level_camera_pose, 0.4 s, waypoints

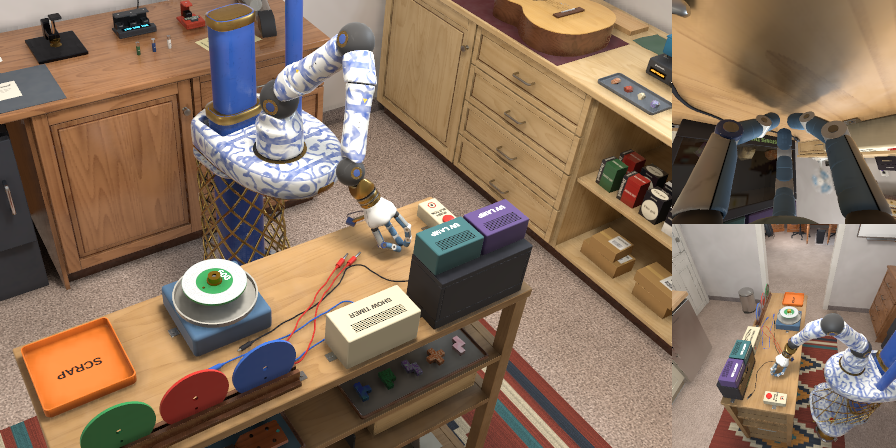R 236 1354 1536, 58 80 -17, 61 -29 73, 11, tips 0 -14 146, 11 7 146, -11 7 147. Base. Camera 1385, 3 64 76, 100 -5 0
R559839634558580483561471573011t500500500i500500500m500500500 B500500500

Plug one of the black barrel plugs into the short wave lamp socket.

R584834628552585490557475578027t500493500i507504500m493504500
